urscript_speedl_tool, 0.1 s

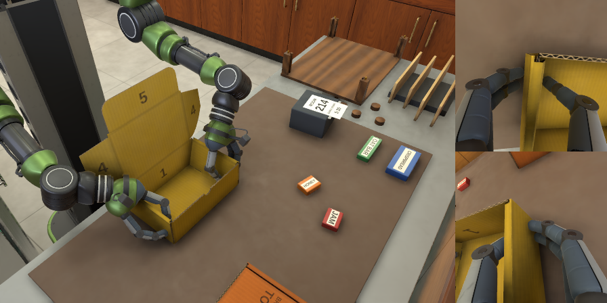R -145 684 471, 70 63 -32, -62 32 -72, 5, tips 0 -15 144, 12 4 143, -12 11 146. L -8 693 656, 11 97 -22, -63 -11 -77, 29, tips 0 25 144, 12 -19 144, -12 -23 145. Base. Camera 733, 0 68 73, 100 0 0

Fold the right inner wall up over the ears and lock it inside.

speedl(in_tool([0.000, 0.000, 0.000, 0.00, 0.00, 0.00]), a=5) # right
rq_move(254) # right
set_thumb([0.000, 0.000, 0.000]) # right
set_index([0.000, 0.000, 0.000]) # right
set_middle([0.000, 0.000, 0.000]) # right
speedl(in_tool([-0.012, -0.009, 0.016, 0.00, 0.00, 0.00]), a=5) # left
rq_move(192) # left
set_thumb([0.000, 0.028, 0.017]) # left
set_index([0.000, -0.049, 0.021]) # left
set_middle([0.000, -0.029, 0.011]) # left
set_base([0.000, 0.000, 0.00])
